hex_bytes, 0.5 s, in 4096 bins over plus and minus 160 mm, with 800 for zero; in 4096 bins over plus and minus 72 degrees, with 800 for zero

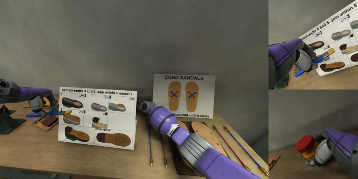R -79 444 533, -89 44 13, 14 0 99, 56, tips 14 11 124, 24 82 125, 7 82 125, -10 43 56. L -334 264 258, 0 100 0, 4 0 -100, 9, tips 15 -33 124, 24 -58 126, 7 -57 125, -11 -43 56. Base. Camera 506, 0 52 85, 100 0 0

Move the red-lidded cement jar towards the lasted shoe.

9277B54A2800800800903800800800800800800800800800800800800800800800800800800FFF800800800800800800800800800800800800800800800
